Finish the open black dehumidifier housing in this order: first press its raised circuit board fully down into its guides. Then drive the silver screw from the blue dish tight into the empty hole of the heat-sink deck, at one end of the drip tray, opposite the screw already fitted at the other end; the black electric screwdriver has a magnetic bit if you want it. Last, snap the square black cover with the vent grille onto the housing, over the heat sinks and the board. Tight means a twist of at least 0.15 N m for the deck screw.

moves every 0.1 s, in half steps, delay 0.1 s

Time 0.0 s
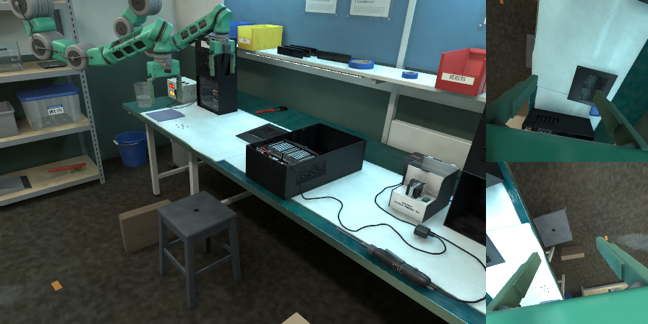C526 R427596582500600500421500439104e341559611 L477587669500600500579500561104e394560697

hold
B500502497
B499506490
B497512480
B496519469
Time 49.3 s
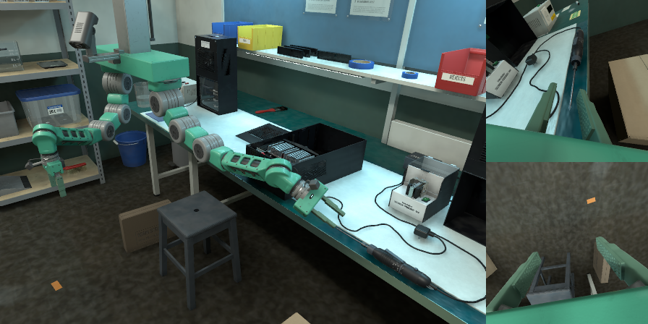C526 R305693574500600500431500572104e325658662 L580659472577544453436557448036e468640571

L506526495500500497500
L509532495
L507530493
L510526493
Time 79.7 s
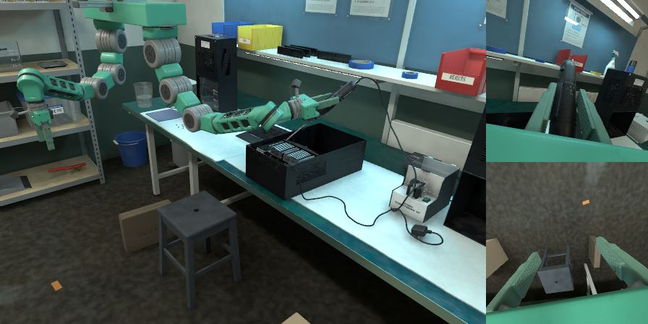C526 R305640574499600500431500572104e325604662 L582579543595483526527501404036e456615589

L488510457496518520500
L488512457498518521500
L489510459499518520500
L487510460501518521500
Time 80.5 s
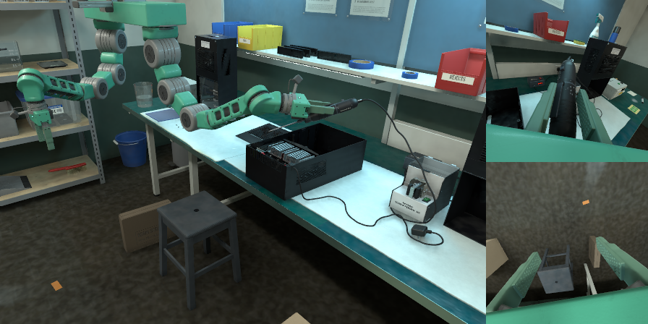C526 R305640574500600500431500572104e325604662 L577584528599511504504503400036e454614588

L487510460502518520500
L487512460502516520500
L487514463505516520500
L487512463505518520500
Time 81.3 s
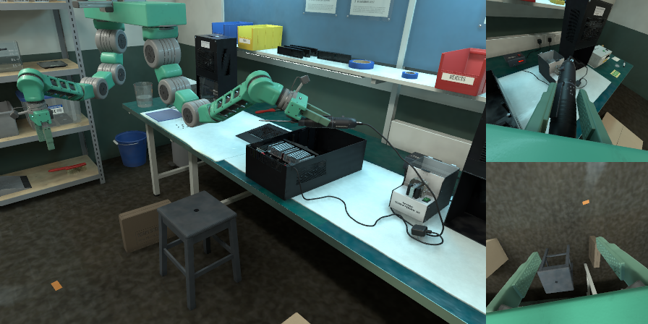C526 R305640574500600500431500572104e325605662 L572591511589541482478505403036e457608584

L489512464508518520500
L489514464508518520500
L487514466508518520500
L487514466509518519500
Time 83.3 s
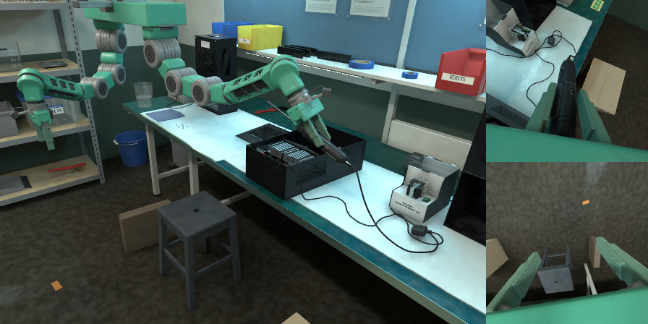C526 R305640574500600500431500572104e325604662 L564602490551579467438508422036e469583574

hold
hold
hold
hold
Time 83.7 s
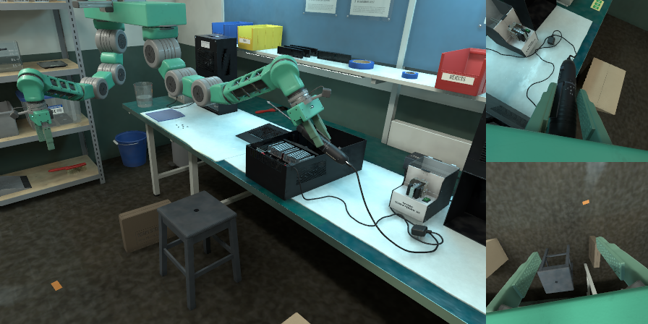C526 R305640574500600500431500572104e325604662 L564602490551579467438508422036e469584574

hold
hold
hold
hold
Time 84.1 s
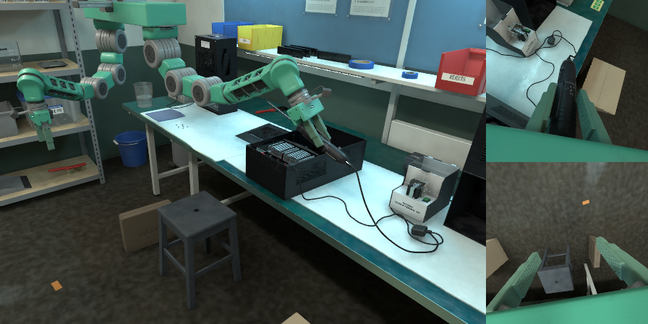C526 R305640574500600500431500572104e325604662 L564602490551579467438508422036e469584574

hold
hold
hold
L500498500
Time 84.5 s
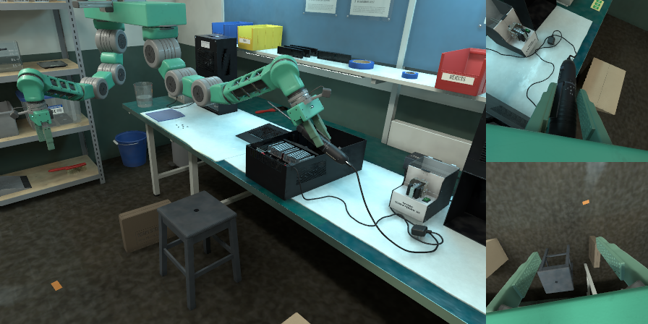C526 R305640574500600500431500572104e325604662 L564602490551579467438508422036e469584574

R501508499e500498500 L500506500e501512499
R501518499e500518503 L501516499e501522499
R501532501e501534501 L501528499e500532500
R501542501e500548500 L500538500e500542500
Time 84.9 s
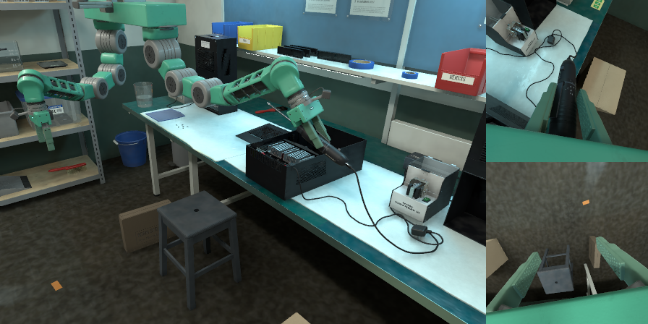C526 R305641574499600500431500572104e325605662 L564604490551579467438508422036e469586574

R501550499e500554500 L500548500e500552500
R500562497e500560500 L500558500e500560500
R501566499e501560501 L501562499e500560500
R501562499e501556501 L501556499e499556501
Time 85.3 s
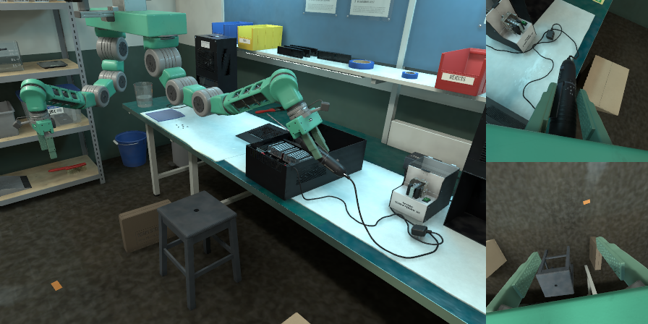C526 R305651574500600500431500572104e325616662 L564614490551580467438508422036e469595574

R501552499e500552500 L500550500e500552500
R501548499e500550500 L500544500e500550500
R501548499e500550500 L501544499e500548500
R501550499e500550500 L501546499e501548499
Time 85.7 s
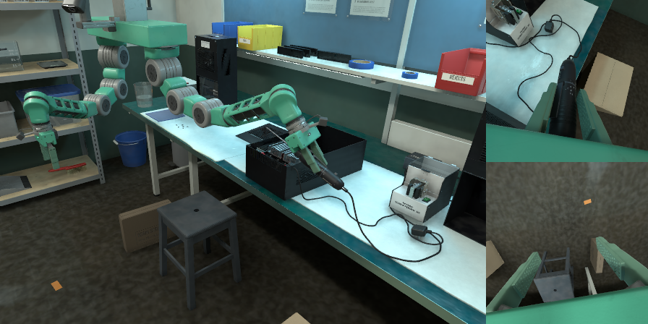C526 R305662574499600500431500572104e325626662 L564625490551579467438508422036e469606574

R501552499e500550500 L500548500e500550500
R500550500e500550500 L500546500e500550500
R500548500e500550500 L500546500e500550500
R500548500e500550500 L501544499e501550499
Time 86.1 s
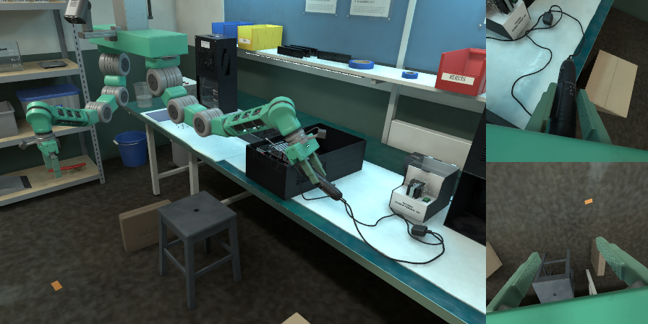C526 R305672574500600500431500572104e325636662 L564635490551579467438508422036e469615574

R501548499e500550500 L501544499e501550499
R501550499e500550500 L501546499e500548500
R501548499e500548500 L500544500e500546500
R501546499e500546500 L500544500e500546500
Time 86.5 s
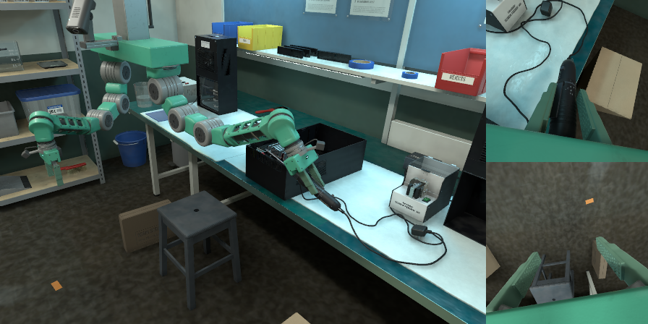C526 R305681574500600500431500572104e325646662 L564643490551579467438508422036e469625574

R501542499e500544500 L500538500e501544499
R501534499e499538499 L501530499e501540499
R501524499e499530499 L500518497e501528499
L500508497e501516499
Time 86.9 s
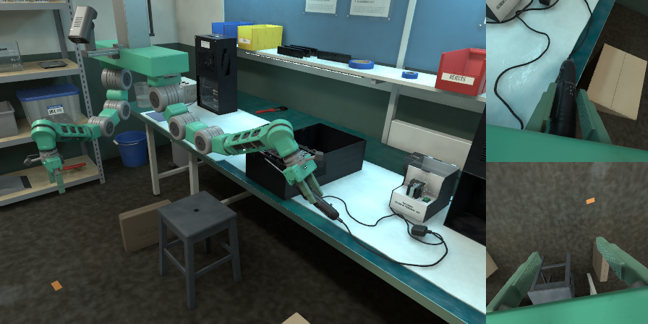C526 R305690574500600500431500572104e325654662 L564652491551579467438508422036e469634574

hold
hold
hold
hold
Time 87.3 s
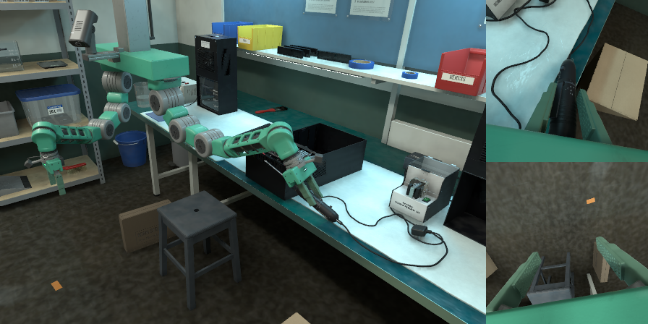C526 R305691574499600500431500572104e325656662 L564654490551579467438508422036e469636574

hold
L501498499
hold
hold
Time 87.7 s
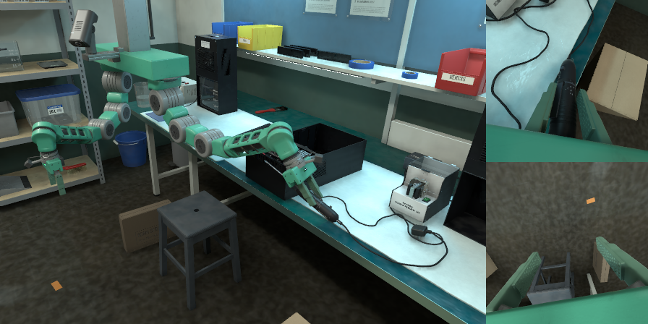C526 R305691574500600500431500572104e325656662 L564654490551579467438508422036e469636574

hold
hold
hold
hold
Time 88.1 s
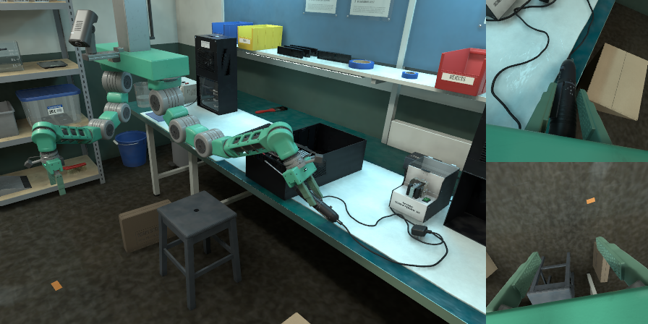C526 R305691574500600500431500572104e325656662 L564654490551579467438508422036e469636574

hold
hold
hold
hold
